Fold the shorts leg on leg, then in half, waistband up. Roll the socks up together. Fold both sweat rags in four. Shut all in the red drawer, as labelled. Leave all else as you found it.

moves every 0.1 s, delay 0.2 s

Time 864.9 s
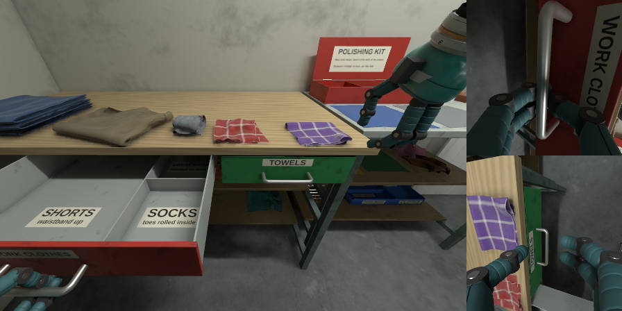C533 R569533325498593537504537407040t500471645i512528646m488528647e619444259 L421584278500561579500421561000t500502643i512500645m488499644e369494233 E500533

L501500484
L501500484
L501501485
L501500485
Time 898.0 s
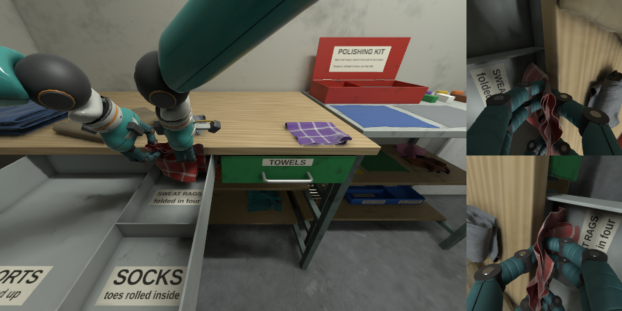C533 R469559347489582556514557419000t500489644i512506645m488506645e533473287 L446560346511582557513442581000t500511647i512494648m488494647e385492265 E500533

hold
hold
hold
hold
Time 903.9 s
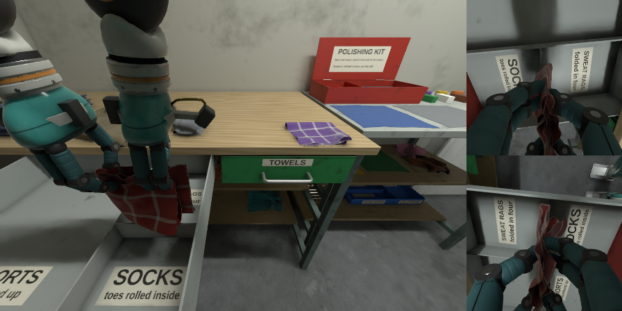C533 R471545303489599505514507401000t500489643i512507645m488506645e546460288 L447547301511599506513492599000t500510646i512493648m488494647e379476258 E500533

R500521499492500500500 L500521499492500500500
R499520504494500500500e494517499 L500520505494500500500
R500518511496500500500t500516492 L500518511496500500500
R500516517497500500500 L500515517497500500500
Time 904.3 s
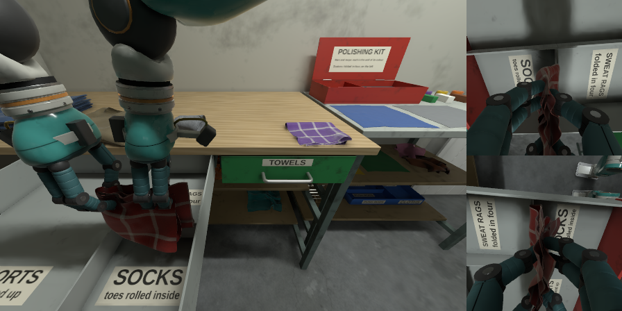C533 R471552299489599493513495401000t500489643i512507645m488506645e545468288 L447554298511599494513504599000t500510646i512493648m488493647e381479260 E500533

R500512520500500500500 L500512520500500500500
R500511519503500500500 L500511520503500500500
R500510520504500500500 L499510519504500500500
R500510520504500500500 L499509520504500500500
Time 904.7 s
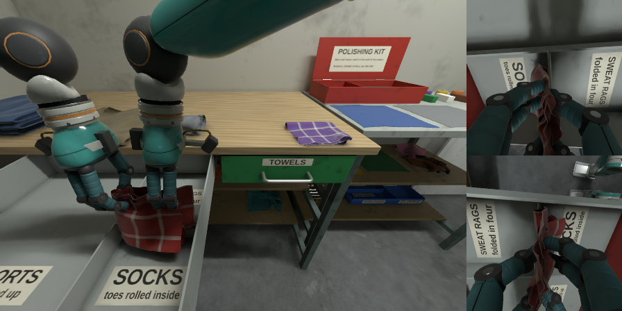C533 R470561307489599489513491401000t500489643i512507645m488506645e541476289 L446562306511599490513509599000t500510646i512493648m488493647e384486266 E500533

R500509520504500500500 L500509520504500500500e509502507
R500509520505500500500 L500509520505500501500
R500510520505501500500 L500510520505500500500
R500512518505500500500 L500511519505500500500
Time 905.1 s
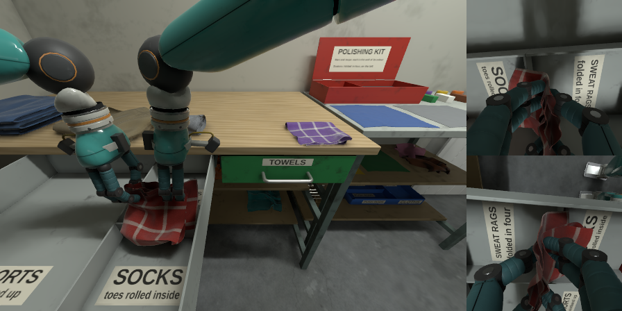C533 R470565316489599494514496401000t500489643i512507645m488506645e538480287 L446567315511599495513503599000t500510646i512493648m488493647e387488268 E500533

R500511519506500500500 L500510519506500500500
R500510518506500500500 L500510518506500500500
R500509515505500500500 L500509515505500500500
R499507511504500500500 L500506511504500500500
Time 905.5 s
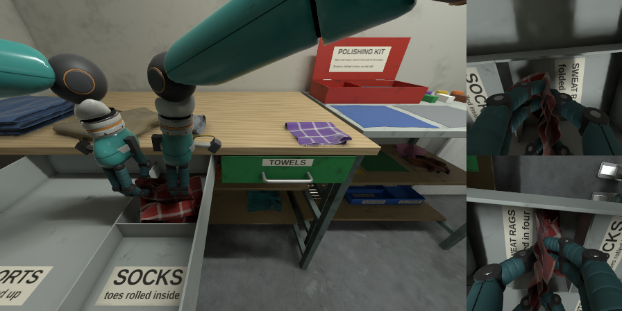C533 R471568323489599502513503401000t500489643i512507645m488506645e535482283 L448569321511599503513496599000t500510646i512493648m488493647e392489268 E500533

R500503506 L500503506
R500501502
hold
hold
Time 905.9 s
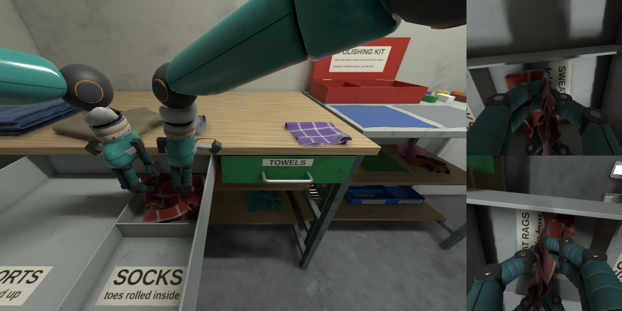C533 R471571328489599507513509401000t500489643i512506645m488506645e533485281 L447572326511599508513490599000t500510646i512493648m488493647e394490269 E500533

hold
hold
R500502502501500500500 L500502502501500500500
R500505504502500500500 L499505504
R500508506503500500500 L499508506502500500500
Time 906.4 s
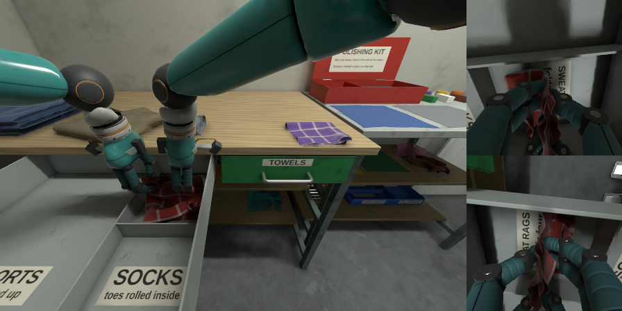C533 R471571328489599508513509401000t500489643i512506645m488506645e532485281 L448572327511599509513490599000t500510646i512493648m488493647e394490269 E500533

R500509508503500500500 L500509508503501500500
R499510509504500501500 L500510509504501500500
R498511509504500501500 L500510509504500500500
R500511509504500500500 L499511509504500500500
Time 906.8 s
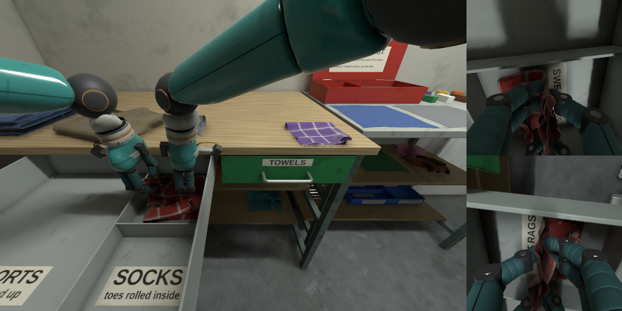C533 R471575331489599513513514402000t500489643i512506645m488506645e530488279 L447576330511599513514486598000t500510646i512493648m488493647e395493269 E500533

R499510509504500500500 L500511509504500500500
R500510510504500500500 L499510509504500500500
R499510509504500500500 L500510508504500500500
R499508507504500500500 L500508507
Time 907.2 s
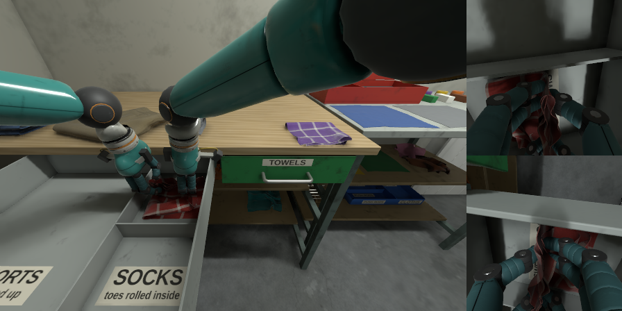C533 R471579335488598518513519403000t500489643i512506645m488506645e527492277 L447580334511598518514481597000t500510646i512493648m488493647e397495269 E500533

R500506505 L500505505502500500500
L500502503
hold
R500500501501500500500
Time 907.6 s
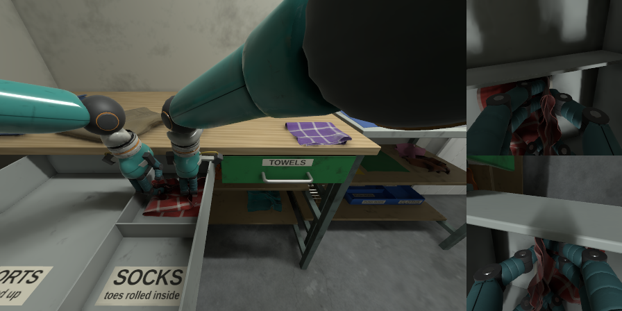C533 R471582338488597521513523404000t500489643i512506645m488506645e520496271 L447584336511597522514477596000t500510646i512493648m488493647e399498269 E500533

hold
R500500500
hold
hold
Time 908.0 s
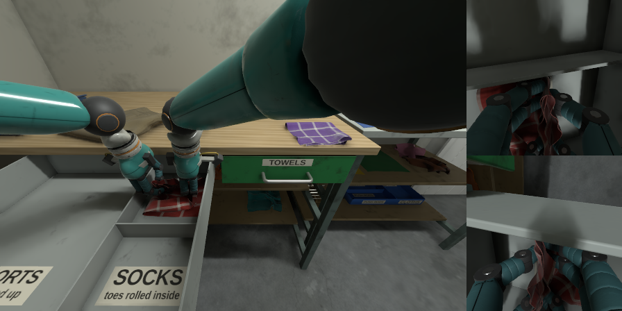C533 R471582338488597522513524404000t500489643i512506645m488506645e520496271 L447584336511597522514477596000t500510646i512493648m488493647e399498269 E500533

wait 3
R500500503502500499500i500488494m500487494 L500501503503499500500m500518491
R499500505505500499500t500510495i500494497m500493497 L500501506506499500500t500484491i500513493m500511494
R499500506508501500500t500499500i500505500m500505500 L499500507508500500500t500499497i500498497m500497498
R500499508509500500500t500491502i500513502m500513502 L499499507509500500500t500509499i500488498m500488499
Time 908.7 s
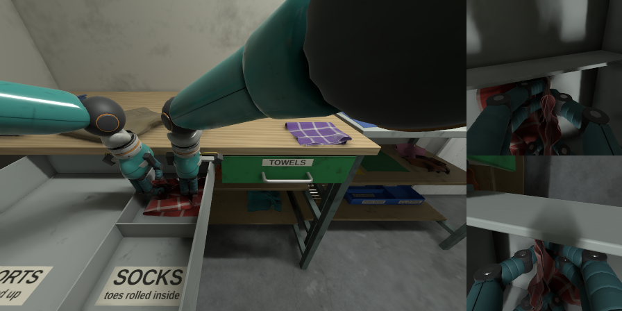C533 R471582339489597523514525404000t500489643i512506645m488506645e520496271 L447584337511597523513475596000t500510646i512493648m488493647e399498269 E500533

R500500506510500500500t500489503i500514502m500514502e510491509 L500499506510500500500t500511500i500486499m500486500
R499500505511500500500t500490502e508489509 L500499505511500500500t500511501i500487501
R500497505510500500500t500496500i500504500m500505500e507488508 L500497504510500500500t500505500i500494500m500494500
R500494502508500500500t500499500i500501500e506487507 L501494502509500500500i500498500m500499500
